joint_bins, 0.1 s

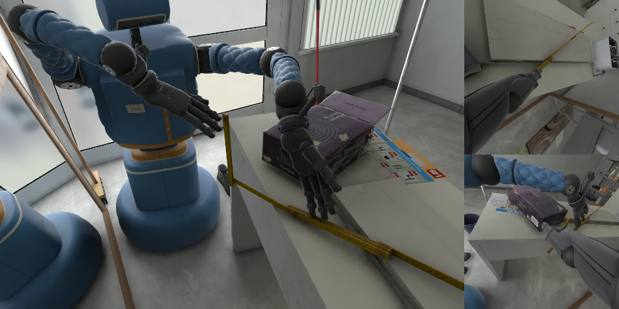R joints 154 1 -129 72 -7 51 163, 591 98 893, -36 10 -93, 50 86 -10, 28, tips 59 103 74, 33 143 96, 6 153 102, -22 144 97. L joints 123 35 -100 56 90 -43 141, 908 283 878, 74 -64 -23, -27 -59 76, 26, tips 58 -103 74, 33 -139 101, 6 -152 101, -22 -144 95. Torso joints 86. Camera 1303 61 1264, -80 19 -57, 25 97 -2

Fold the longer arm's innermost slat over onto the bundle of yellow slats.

127 126 128 124 128 129 128 75 128 128 128 128 128 128 128 128 128 128 128 128 128 128 128 128 128 128 128 70 128 128 128 128 128 128 128 128 128 128 128 128 128
